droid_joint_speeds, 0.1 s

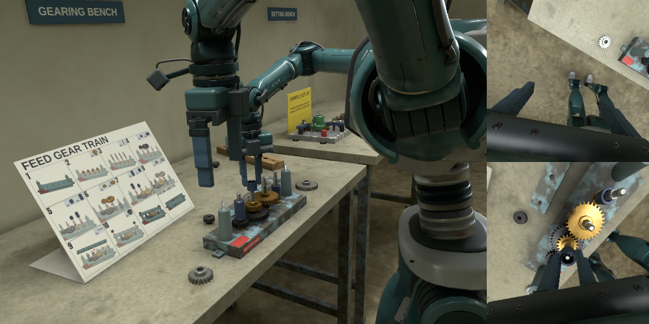R joints 95 35 -106 111 -90 76 -50, 407 -115 138, -1 1 -100, -83 -56 0, 26. L joints -14 129 27 129 -55 74 -132, 324 261 307, 0 0 -100, 0 -100 0, 110. Torso joints 483. Base. Camera 97 792 492, 32 -90 -30, -94 -32 -6

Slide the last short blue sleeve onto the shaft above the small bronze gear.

[-0.05, -0.01, -0.03, -0.03, -0.05, -0.04, 0.00, 1.00, 0.00, 0.00, 0.00, 0.00, 0.00, 0.00, 0.00, 0.00, 0.000, 0.000, 0.000, 0.00]
